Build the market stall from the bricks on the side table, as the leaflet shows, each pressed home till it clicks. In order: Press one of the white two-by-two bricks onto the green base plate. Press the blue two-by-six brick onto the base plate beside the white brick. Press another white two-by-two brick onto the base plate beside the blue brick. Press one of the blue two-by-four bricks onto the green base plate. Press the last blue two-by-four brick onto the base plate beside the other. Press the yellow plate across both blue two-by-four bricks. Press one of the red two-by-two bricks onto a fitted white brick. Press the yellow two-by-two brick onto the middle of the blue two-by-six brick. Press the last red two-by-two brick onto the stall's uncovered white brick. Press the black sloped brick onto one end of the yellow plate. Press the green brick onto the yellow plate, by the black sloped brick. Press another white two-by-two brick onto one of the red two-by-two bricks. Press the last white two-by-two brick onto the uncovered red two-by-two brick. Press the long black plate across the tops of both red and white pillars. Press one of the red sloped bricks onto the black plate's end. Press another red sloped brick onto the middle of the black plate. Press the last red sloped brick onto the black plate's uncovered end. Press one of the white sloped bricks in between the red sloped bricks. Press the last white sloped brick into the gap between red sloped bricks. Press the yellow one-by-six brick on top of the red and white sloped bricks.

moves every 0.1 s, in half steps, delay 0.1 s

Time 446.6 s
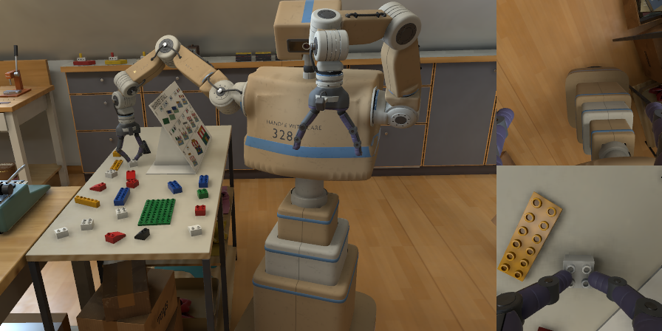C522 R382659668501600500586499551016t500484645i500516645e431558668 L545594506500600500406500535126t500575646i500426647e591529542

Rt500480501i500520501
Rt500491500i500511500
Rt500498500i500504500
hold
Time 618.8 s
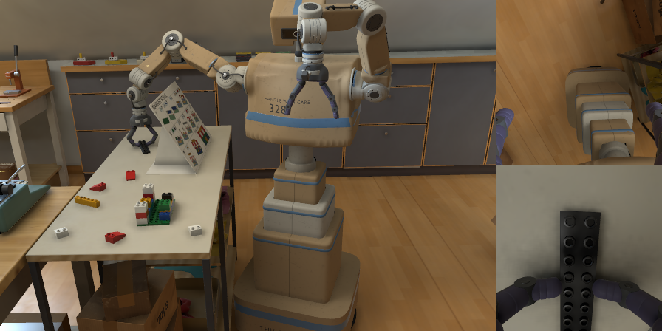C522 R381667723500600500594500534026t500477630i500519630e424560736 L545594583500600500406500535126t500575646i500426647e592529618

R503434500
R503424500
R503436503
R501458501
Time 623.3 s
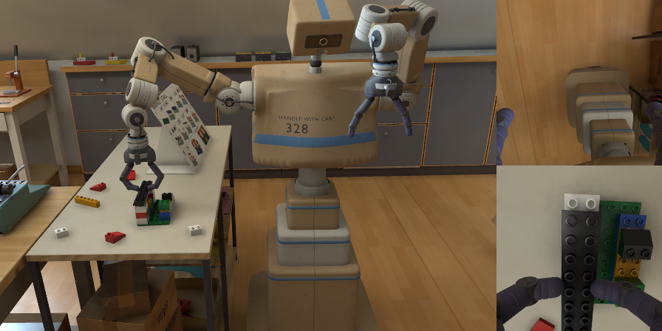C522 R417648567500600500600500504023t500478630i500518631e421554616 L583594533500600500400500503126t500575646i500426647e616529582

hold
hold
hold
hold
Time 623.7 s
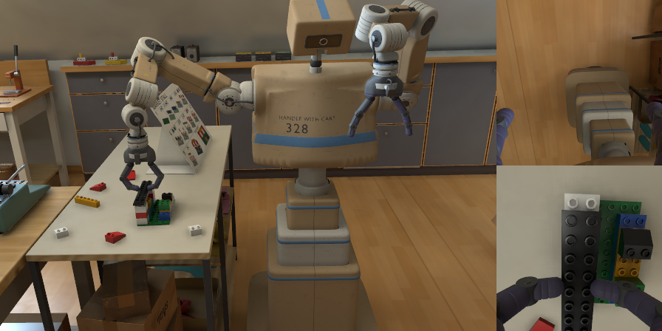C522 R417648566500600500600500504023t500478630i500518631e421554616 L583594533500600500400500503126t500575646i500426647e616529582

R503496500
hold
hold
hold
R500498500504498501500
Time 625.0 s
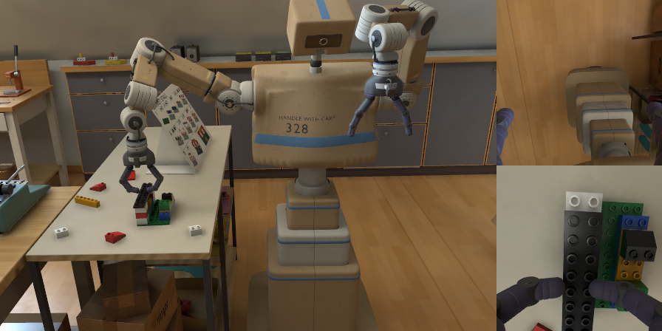C522 R416650566500600504600499505020t500479630i500516630e422554613 L583594533500600500400500503126t500575646i500426647e616529582

hold
hold
R503506503t500507497i500490496
R503512503t500512495i500483492
R503516503t500515493i500479489
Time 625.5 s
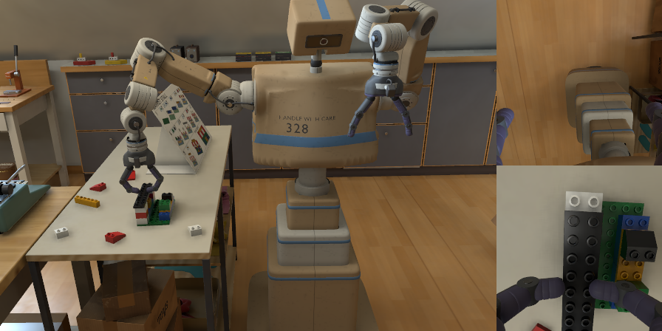C522 R416650566500600504600499505021t500479629i500516629e421554613 L583594533500600500400500503126t500575646i500426647e615529582

R504518504
R504520504
R504524504
R504524504
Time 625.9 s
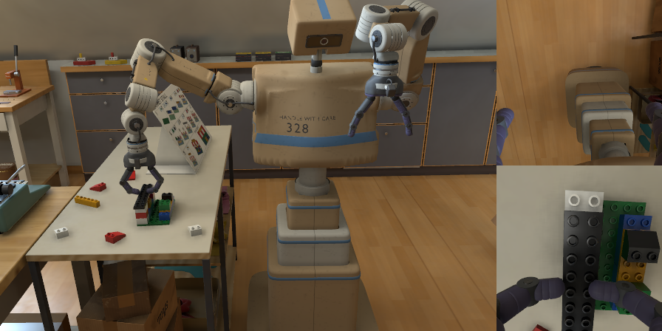C522 R416651566500600503600500505020t500479629i500516628e421555612 L584594533500600500400500503126t500575646i500426647e615529581

hold
R504516504
R503508503
R503502503
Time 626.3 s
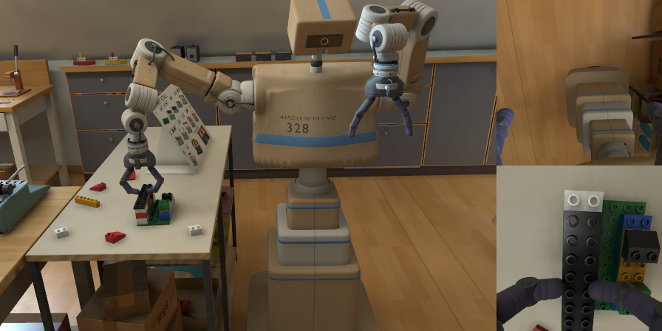C522 R417651566500600503600500505020t500479629i500515628e421555612 L584594533500600500400500503126t500575646i500426647e615529581

R503496503
R503496503
hold
hold
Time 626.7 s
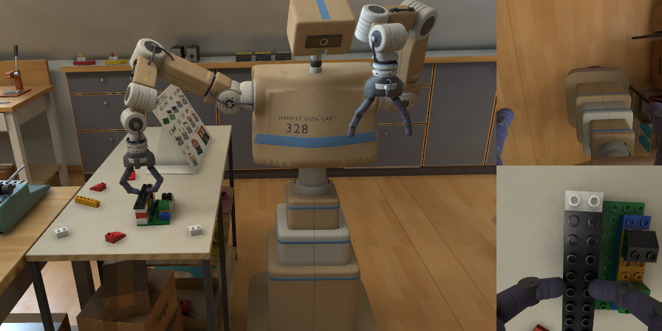C522 R416651566500600504600500505019t500480630i500515630e421555613 L583594533500600500400500503126t500575646i500426647e615529582

R501498501t500508496i500489494
R501496501t500500499i500499500
Rt500498500i500502500
Rt500496500i500505500
R503494503t500490500i500513500
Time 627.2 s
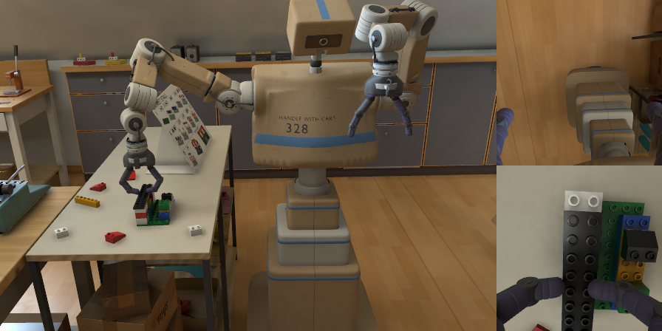C522 R416651566500600504600499505021t500478630i500516630e421554612 L583594533500600500400500503126t500575646i500426647e616529582

R504490501t500490501i500517500
R503476497496500502500i500516500
R501462493492500500500t500498501i500512500
R503462494t500500499
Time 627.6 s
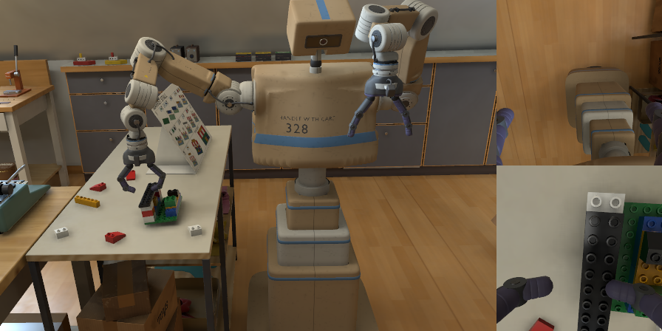C522 R416648565500600502600500505048t500468631i500533630e422553613 L583594533500600500400500503126t500575646i500426647e616529582

R501468499t500501499
R501482501i500501500
Ri500499500
Ri500497500
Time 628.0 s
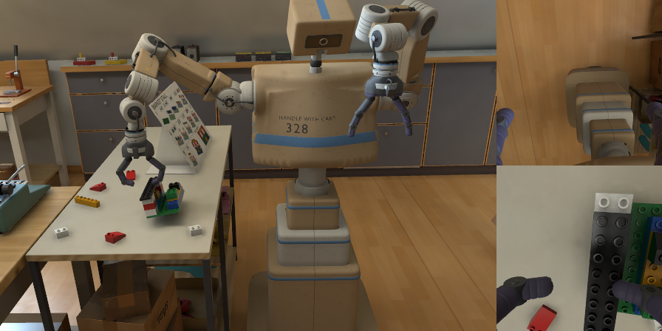C522 R416643564500600500600500505052t500469630i500537630e423551615 L583594533500600500400500503126t500575646i500426647e616529582

Ri500496500
R503494503i500496500
Ri500497500
Ri500497500
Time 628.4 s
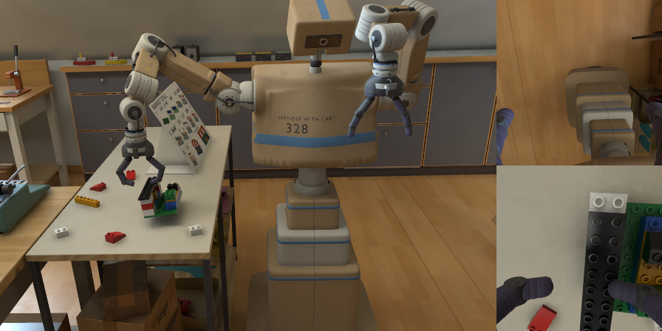C522 R416643564500600500600500505047t500469630i500533631e423551615 L583594533500600500400500503126t500575646i500426647e616529582

hold
Rt500496505i500503505
Rt500486512i500517513
Rt500470516i500532516
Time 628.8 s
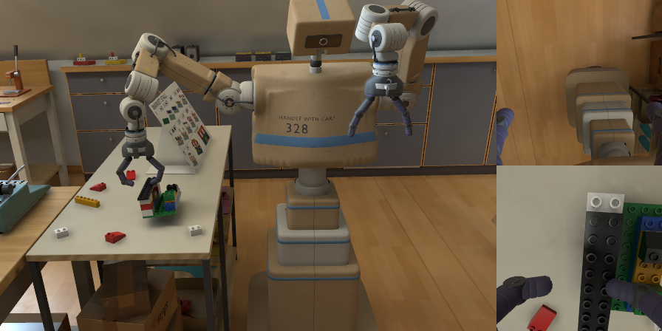C522 R416643564500600500600500505050t500466633i500533634e423551615 L583594533500600500400500503126t500575646i500426647e616529582

Rt500463510i500535510
Ri500521504
Rt500486499i500512499
Rt500496499
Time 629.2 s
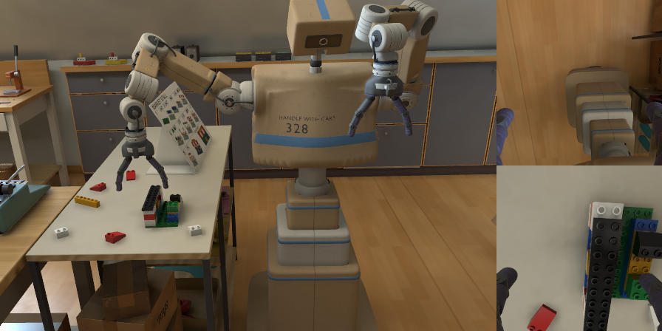C522 R417642564500600500600500505125t500428647i500570647e423551615 L583594533500600500400500503126t500575646i500426647e616529582

hold
Rt500504500i500495500
Rt500513500i500488500
Ri500488500
Rt500510500i500489500
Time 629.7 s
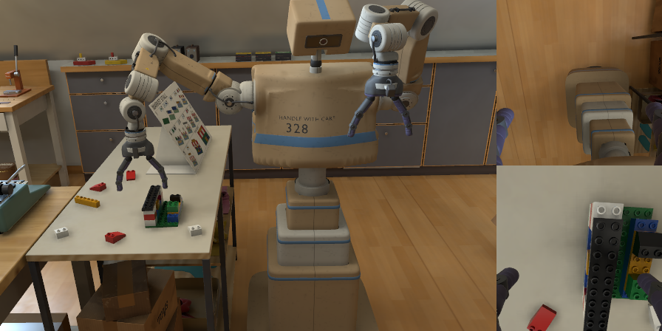C522 R417643564500600500600500505113t500435646i500564647e423551615 L583594533500600500400500503126t500575646i500426647e616529582

Rt500507500i500489500
Rt500505500i500488500
Rt500505500i500488500
Rt500506500i500488500
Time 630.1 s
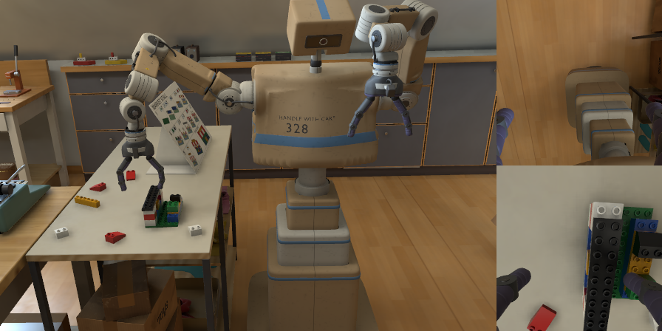C522 R417643564500600500600500505090t500444646i500550647e423551615 L583594533500600500400500503126t500575646i500426647e616529582

Rt500508500i500488500
Rt500508500i500488500
Rt500508500i500495500
Rt500508500i500495500
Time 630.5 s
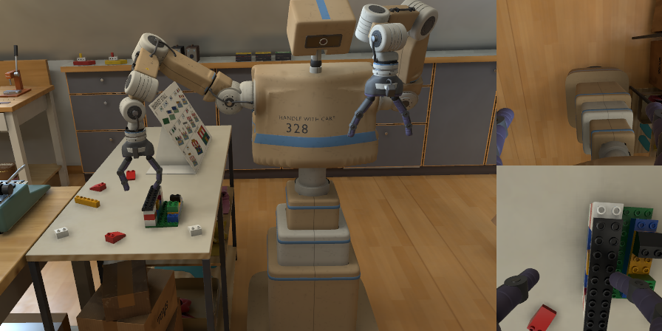C522 R417643564500600500600500505067t500453646i500537647e423551615 L583594533500600500400500503126t500575646i500426647e616529582

Rt500508500
Rt500510500
Rt500505499i500490498
Rt500503500i500499500
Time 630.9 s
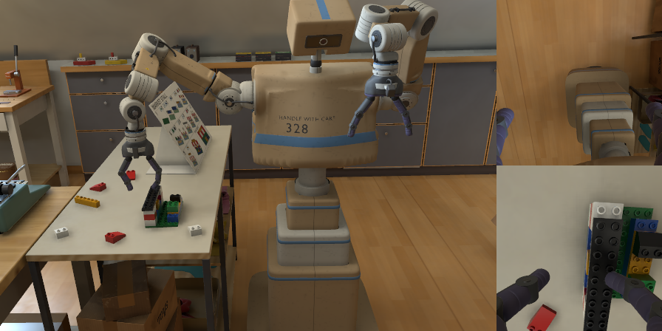C522 R417643564500600500600500505053t500464646i500533647e423551615 L583594533500600500400500503126t500575646i500426647e616529582

R501498501t500502500
hold
R501496499499500499500t500501500
R501496496500500494500
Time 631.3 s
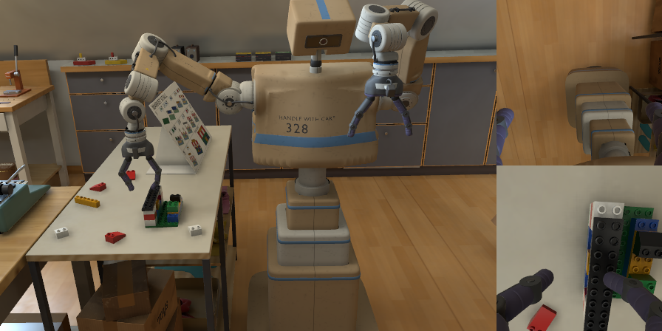C522 R416643564500600500600500505049t500466646i500532647e423551615 L583594533500600500400500503126t500575646i500426647e616529582

R501496496501500490500
R501496496499500489500
R500496494501500487500
R501498496501500484500
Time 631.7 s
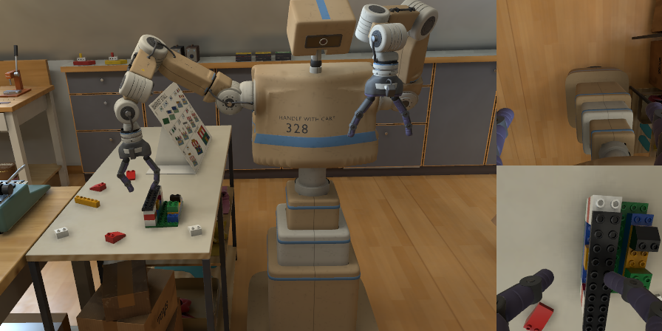C522 R416642563508600500600492505049t500466646i500532647e423552614 L583594533500600500400500503126t500575646i500426647e616529582

R501498496499502486500
R501498496499502489500
R501498496501500490500
R501498496
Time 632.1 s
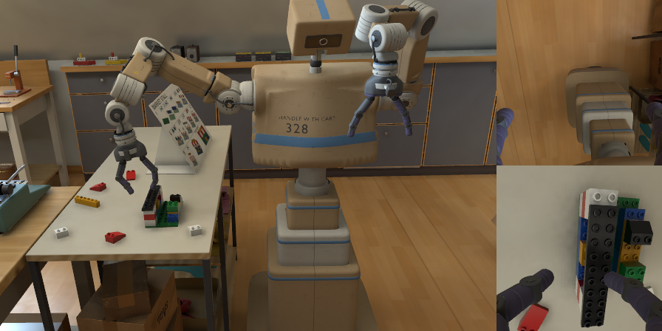C522 R416643561518598501598482504049t500466646i500532647e422554612 L583594533500600500400500503126t500575646i500426647e616529582

R503500497
R503502500
R501502501
R501502501
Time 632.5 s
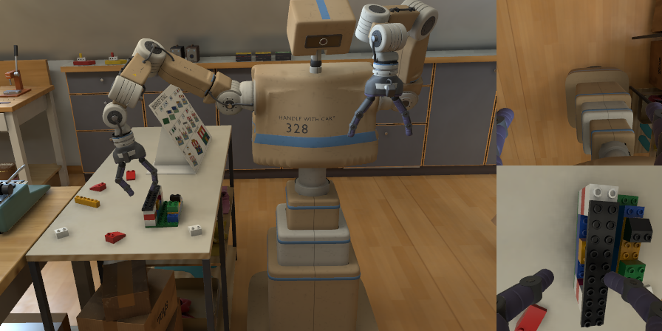C522 R416644560519598501598481504049t500466646i500532647e422554610 L583594533500600500400500503126t500575646i500426647e616529582

R503500503
hold
hold
hold
R517496496500502500500
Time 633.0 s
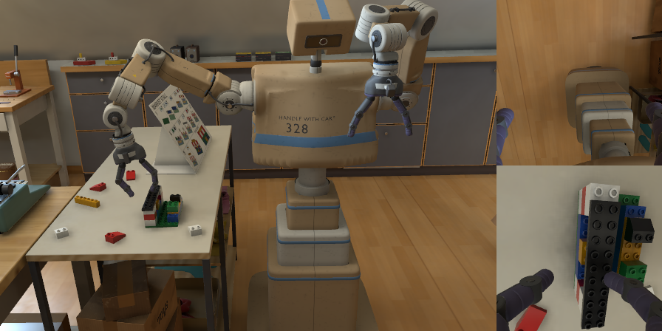C522 R416644560519598501598481504049t500466646i500532647e422555610 L583594533500600500400500503126t500575646i500426647e616529582

R532498488
R535500488500502500500
R529502491
R518510498
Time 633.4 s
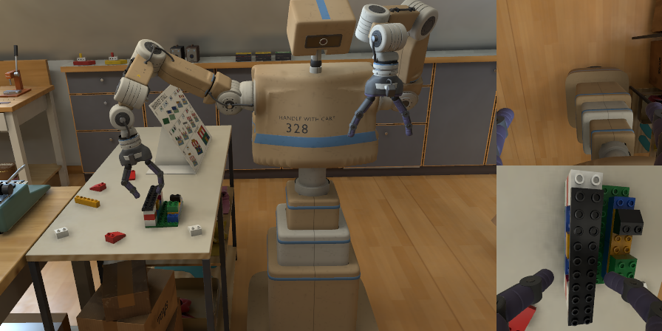C522 R422645558519598501598481503049t500466646i500532647e422555609 L583594533500600500400500503126t500575646i500426647e616529582

R506516503
R501516501
R501514501
hold
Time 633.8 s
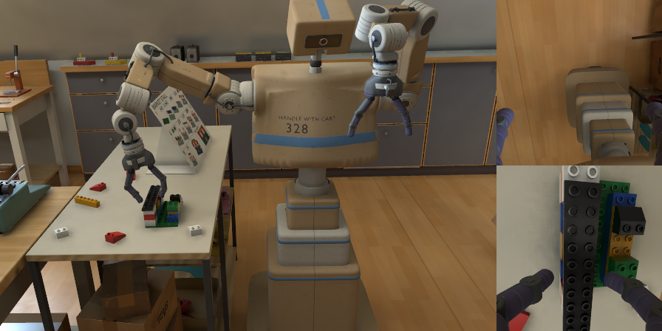C522 R423649557520598501598480503049t500466646i500532647e421557608 L583594533500600500400500503126t500575646i500426647e616529582

R503500503
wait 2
Rt500505500i500495500
hold
Rt500505500i500495500
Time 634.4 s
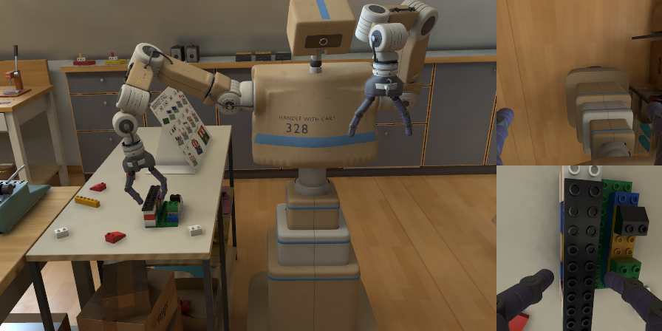C522 R423649557520598501598480503048t500467646i500532647e421557608 L583594533500600500400500503126t500575646i500426647e616529582

Rt500506500i500495500
Rt500506500i500495500
Rt500505500i500495500
Rt500506500i500495500
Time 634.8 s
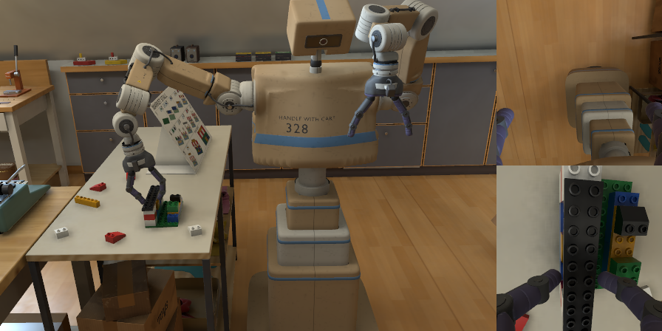C522 R423649557520598501598480503033t500475646i500525647e421557608 L583594533500600500400500503126t500575646i500426647e616529582

Rt500501500i500495500
Rt500506498i500492497
Rt500516493i500476490
R500496503t500526488i500464481
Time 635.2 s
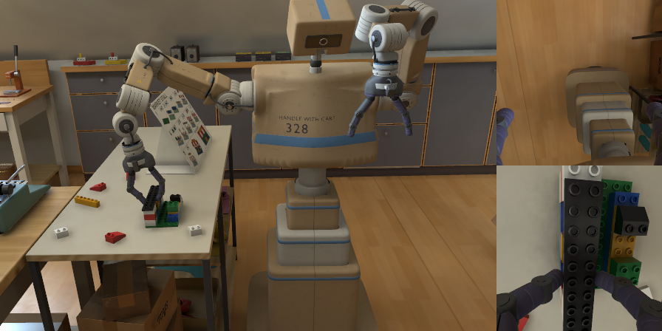C522 R423649557520598501598480503028t500478646i500522647e421557608 L583594533500600500400500503126t500575646i500426647e616529582

Rt500527487i500462479
Rt500525488i500464481
R503496503t500515493i500479489
Rt500516493
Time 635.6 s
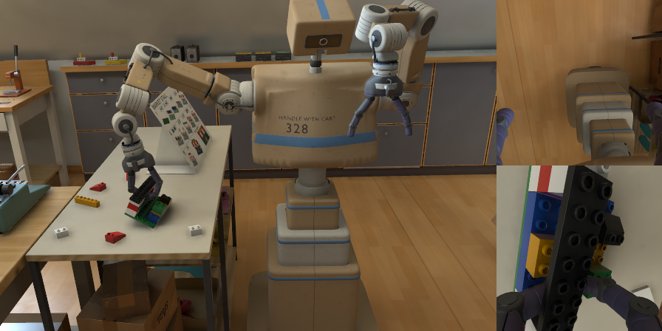C522 R423649557520598501598480503000t500492640i500503639e421557608 L583594533500600500400500503126t500575646i500426647e616529582

Ri500479488
Rt500518491i500477486
Ri500476486
Rt500518490
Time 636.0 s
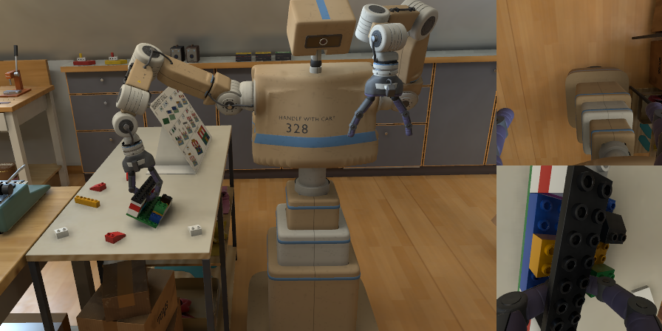C522 R423649557520598501598480503000t500493642i500504641e421557608 L583594533500600500400500503126t500575646i500426647e616529582

Rt500514492i500480489
Rt500508496i500488495
Rt500502499i500497499
Rt500495502i500507503
Rt500495502i500508503
hold
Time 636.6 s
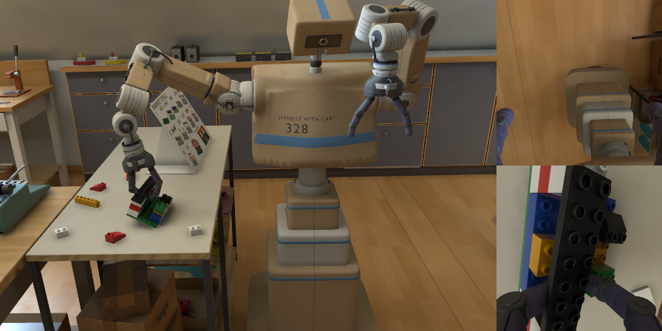C522 R423649557520598501598480503000t500491643i500505643e421557608 L583594533500600500400500503126t500575646i500426647e616529582

Rt500505498i500494498
Rt500517492i500478488
Rt500524486i500468479
Rt500518489i500475483
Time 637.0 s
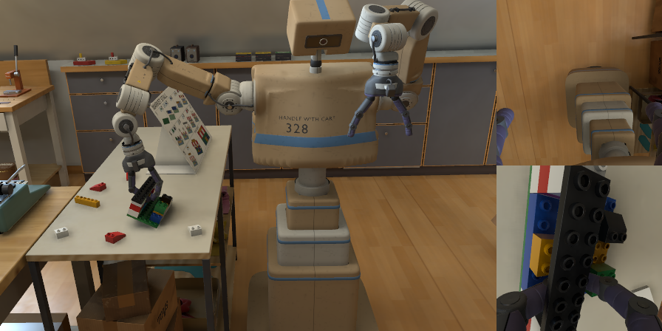C522 R423649557520598501598480503000t500493643i500505642e421557608 L583594533500600500400500503126t500575646i500426647e616529582

Rt500511493i500483490
Rt500504497i500492496
Rt500498501i500501501
Rt500493502i500509503
Rt500494502
